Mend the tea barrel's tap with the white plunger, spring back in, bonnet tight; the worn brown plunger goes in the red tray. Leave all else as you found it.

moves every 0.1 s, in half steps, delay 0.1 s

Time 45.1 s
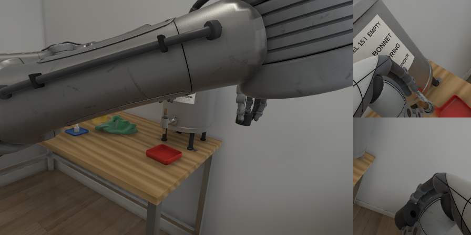C516 R553535400500600500568500573036t515526634i525579635m506578635r489573632e519488296 L492541460499600500427500432031t515473634i525426635m506425635r489425631e391512463

Rt501532489
R496498500t500533489 L496496500
R495496503t500533489 L494496501
R495496503t500533489
Rt500532489
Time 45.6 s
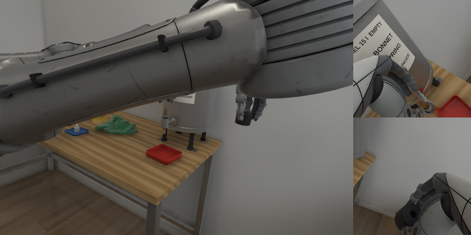C516 R552535401500600500568500573036t515526634i525579635m506578635r489573632e519488296 L492541460500600500427500432031t515473634i525426635m506425635r489425631e391512463

Rt500532489m500489497
Rt500532489
Rt500532489 L499504503t500497500i500503500m500503500r500503500
Rt500532489 L502518508t501496500i500505500m500505500r500505500
Rt500532489 L504532509t501496500i500505500r500505500
Rt500532489 L503538507t500498500i500502500m500501500
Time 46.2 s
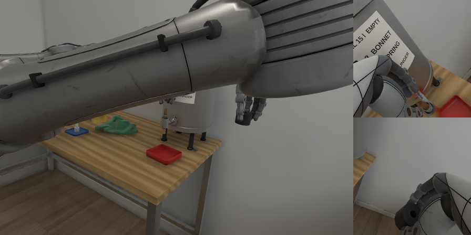C516 R552535400500600500568500573036t515526634i525579635m506578635r489573632e519488296 L493544462500600500427500432025t515470634i525429636m506429635r489428631e391513463

Rt500532489 L500538504t501487497i499507498m500503499r500502500e503532501
Rt500532489e500498504 L497532499500502500500t500499500i500501500m500502500
Rt500532489 L496522497t500496499i500504499m500502500
Rt499532489 L497510499t500490497i499507498m500504499
Rt499532489 Lt499503501i500498500m500499500
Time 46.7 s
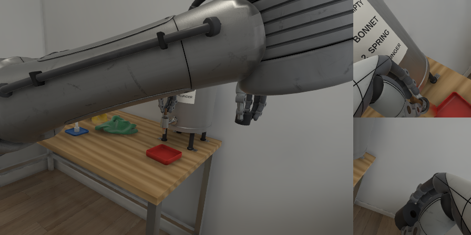C516 R552534401500600500568500573036t515526634i525579635m506578635r489573632e519487296 L494552462500600500426500433010t517461632i524436634m506433635r489431631e391519464

Rt499532489 Lm500499501
Rt499531489 Lt498510503i501494502
Rt499531489 L496496500t499504501
Rt499532489 Lt501497500i500502500m500503500r500504500
Rt499532489 Lt501493500i500506500m500506500r500505500
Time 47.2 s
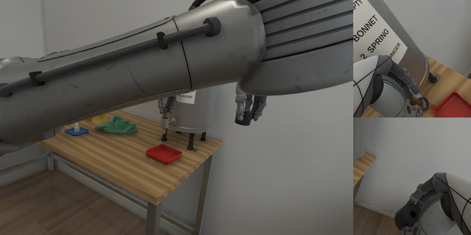C516 R552535401500600500568500573036t515526634i525579635m506578635r489573632e519487296 L494552462500600500426500433019t516467635i525431636m506432636r489432631e391519464

Rt499532489 Lr500505500
Rt499532489 Lt501495500i500505500m500506500r500505500
Rt499532489 Lt501495500i500506500m500506500r500505500
Rt499531489 Lt501495500i500506500m500506500r500505500
Rt499531489 Lt500500499m500501499r500505500
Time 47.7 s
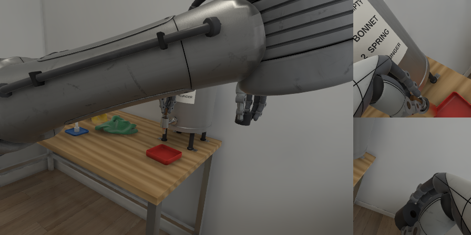C516 R552535401500600500568500573036t515526634i525579635m506578635r489573632e519487296 L494552462500600500426500433005t517461635i525439636m506440636r489440631e391519464

Rt499531489 Lt501494498i499502499m500502499r500506500
Rt499532489 Lt501491497i499502498m500502498
Rt499532489
Rt499532489 L497486499t501494498
Rt499531489 L497462499
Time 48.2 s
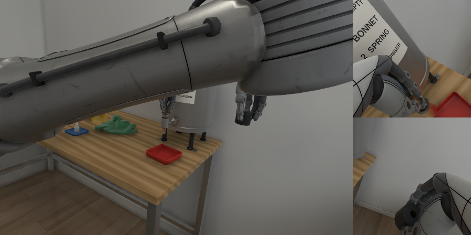C516 R552535401500600500568500573036t515526634i525579635m506578635r489573632e519487296 L494552462499600500426500433004t517460634i525439635m506440636r489446631e391519464

Rt498531489 L498444490500504500500i499504499
Rt498531489 L501442475500510500500m500503499
Rt498532489 L509458454500520500500
Rt498532489 L514480436499530498500
Rt498532489 L515504429499534498500
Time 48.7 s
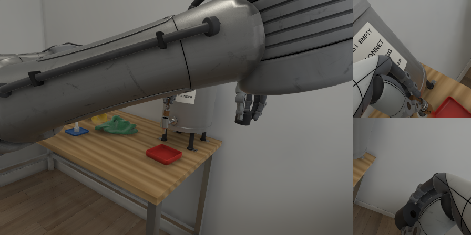C516 R552534400500600500568500573036t515526634i525579635m506578635r489573632e519487296 L495541455500600500419500441004t517460634i525440636m507440636r489446631e393513462

Rt498531489 L514526431500536500500e522534490
Rt498531489 L511554448500530500500t501493499e511552495
Rt498531489 L503584474497522499500t501493498e500564504
Rt498532489 L497600493497516499500t501493498e494570505
Rt498532489 L496600500500512500500t500493498e489570505
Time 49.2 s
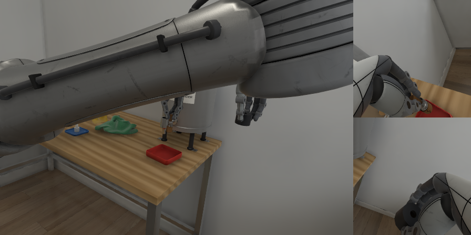C516 R553535400500600500568500573036t515526634i525579635m506578635r489573632e519488296 L499555442500600500406500465003t517460635i525439636m507440636r489446631e395522461

Rt498531489 L496590500500510500500
Rt498531489 L496566497499508498500
Rt498531489 L496542500499506498500
Rt498531489 L496518500
Rt498531489 L496502500500500500500
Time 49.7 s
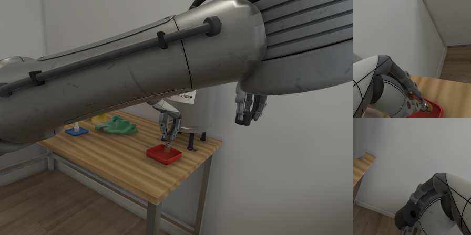C516 R553535400500600500568500573036t515526634i525579635m506578635r489573632e519487296 L499574442500600500404500473003t517460635i525439636m507440636r489446631e392536462

Rt498531489
Rt498531489
Rt497531489 L498504501
Rt497531489 L499520503
Rt497531489 L499534503
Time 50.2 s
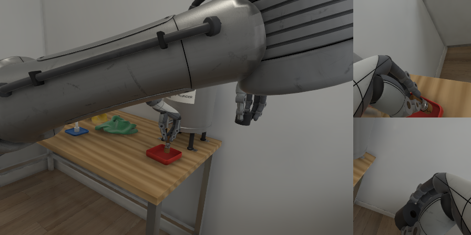C516 R552535400500600500568500573036t515526634i525579635m506578635r489573632e519487296 L499576442500600500404500473003t517460635i525439636m507440636r489446631e392537462

Rt497531489 L497538504
Rt497531489 L496534502
Rt497531489 L497528499
Rt497531489 L497520499
Rt497531489
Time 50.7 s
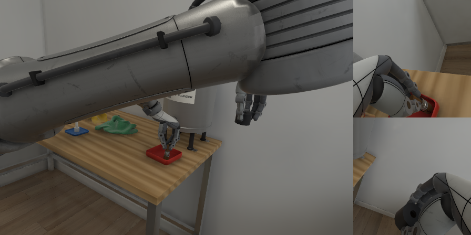C516 R552535401500600500568500573036t515526634i525579635m506578635r489573632e519487296 L499585443500600500404500473003t517460635i525439636m507440636r489446631e391541462

Rt497531489
Rt497531489
Rt497531489 Lt500493498
Rt497531489 Lt500497499i500502499m500502499
Rt497531489 L497496499t500501500i500501500m500501500
Rt497531489 L497496499500498500500i500499500m500499500r500499500
Rt497531489 L497496499
Rt497531489 Lt500500499i500498500m500498500r500498500
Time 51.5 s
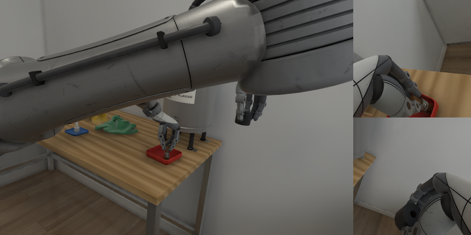C516 R552535401500600500568500573036t515526634i525579635m506578635r489573632e519487296 L499585443500600500404500472006t516462635i525439636m507440636r489446631e391542462

Rt497531489i499478494 L497496499t500501500i500498500m500498500r500498500
Rt496531489 L497482499t499505500i500495500m500494500r500494500
Rt496531489 L497458499t499507500i500492499m500491499r500488500
Rt496531489i497479494 L483444497500498500500t499509500i500491500m500490500r500483500e496480506
Rt496530489i497480494 L457442494500494500500t499508500i500492500m500492500
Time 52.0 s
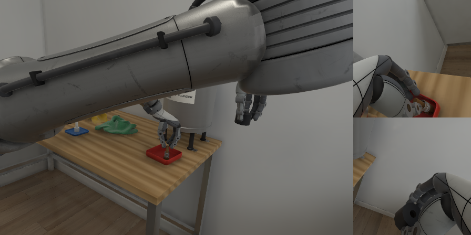C516 R553535401500600500568500573036t515526634i527578635m507578635r489573632e519487296 L499579443500600500404500472019t516467634i525432635m507431635r489436631e391538463

Rt496530490 L429456494500488500500r500492500
Rt496530490 L405476496500482500500
Rt497532489i497480494 L394494506500476500500
Rt497532489 L393498522499474503500e429506532
R497498499t497532489i497479494 L395500536499474503500
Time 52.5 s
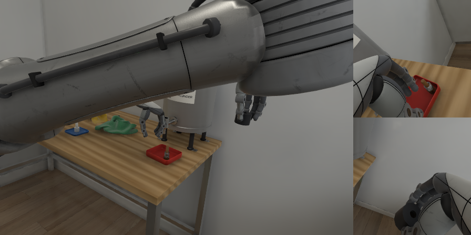C516 R552534401500600500568500573036t515526634i526578635m507578635r489573632e519487296 L480572442501600500409501459031t515473634i525425635m507425636r489425631e378535470

Rt497532489 L401500547499472503500
Rt497532489 L403500557499472503500
Rt497532489 L407498560499472503500
Rt497532489 L407500560499472503500
Rt497532489 L407498560499472503500e415500512
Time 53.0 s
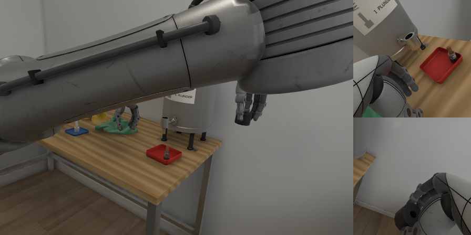C516 R552535401500600500568500573036t515526634i525578635m507578635r489573632e519487296 L451572457501600500424501435032t515473634i525425635m507425636r489425631e350534478

Rt497532489 L405498561499472503500
Rt497532489 L405500561501472502500
Rt497532489 L407500560501472502500
Rt497532489 L407500560499472503500
Rt497532489 L407498560499472503500
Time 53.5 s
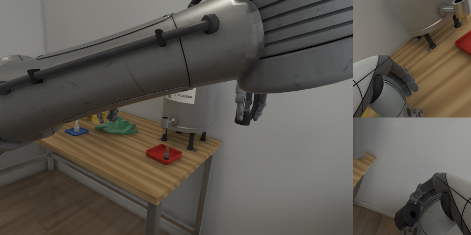C516 R552535401500600500568500573036t515526634i525578635m507578635r489573632e519487296 L426572473501600500443500418032t515473634i525425635m507425636r489425631e326532479

Rt497532489 L407498560501472502500
Rt497532489 L407498560501472502500
Rt497532489 L407498560500472500500
Rt497532489 L409502556500472500500e425490478
Rt497532489 L410510554501472502500
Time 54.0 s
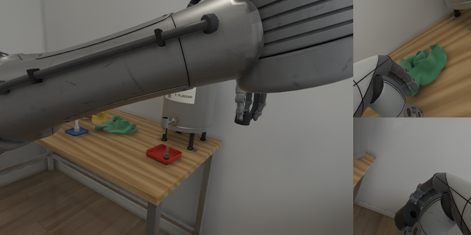C516 R552535401500600500568500573036t515526634i525578635m507578635r489573632e519487296 L404571488501600500464500407032t515473634i525425635m507425636r489425631e307527474

Rt497532489 L421518544501474502500
Rt497532489 L441520530500480500500
Rt497532489 L464514517501486502500
Rt497532489 L483506506
Rt497532489
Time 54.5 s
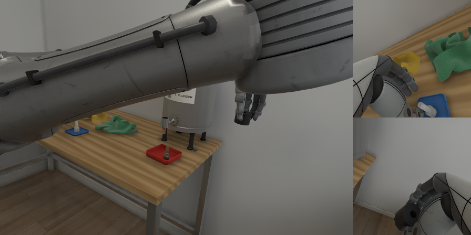C516 R552534401500600500568500573036t515526634i525578635m507578635r489573632e519487296 L385576498500600500484500401032t515473634i525425635m507425636r489425631e293525469

Rt497532489
Rt497532489m500489496
Rt497532489
Rt497532489
Rt497533489 L501498497
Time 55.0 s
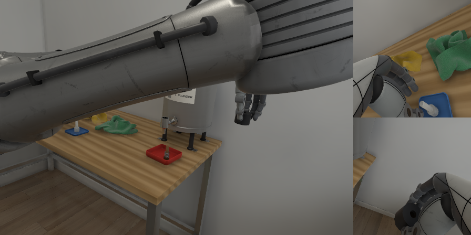C516 R552534401500600500568500573036t515526634i525578635m507577635r489573632e519487296 L385576499500600500485500401032t515473634i525425635m507425636r489425631e293525469

Rt497533489i498478494
Rt497533489
Rt497533489
Rt497533489i497479494
Rt497532489 L499502498t501497500i500502500m500502500r500502500
Rt497532489 L500514500499500498500t501494500i500505500m500506500r500505500
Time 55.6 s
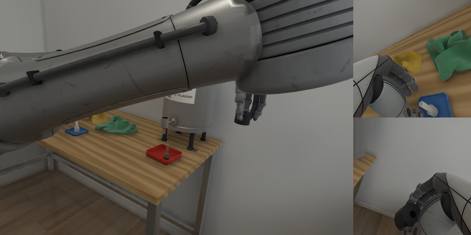C516 R552534401500600500568500573036t515526634i526578635m507577635r489573632e519487296 L385576498500600500485500401032t515473634i525425635m507425636r489425631e294525469

Rt497532489 L501528502i500505500r500505500
Rt497533489 L498538501t500495499i499503499m500502499
Rt497533489 L497538499t501486496i499507498m500504498
Rt497533489 L499534498t500501500i500501500m500501500r500501500
Rt497533489 L499530498t499504501
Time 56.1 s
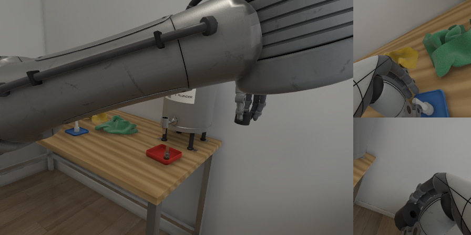C516 R552535401500600500568500573036t515526634i526578635m507577635r489573632e519487296 L385584499500600499485500401016t516464633i524432634m507431635r489430631e294528469

Rt497533489 L499518498t499507502m500499501
Rt497533489
Rt497533489
Rt497532489
Rt497532489 Lt500498500i500501500m500502500r500502500
Rt497533489 Lt501494500i500504500m500505500r500505500
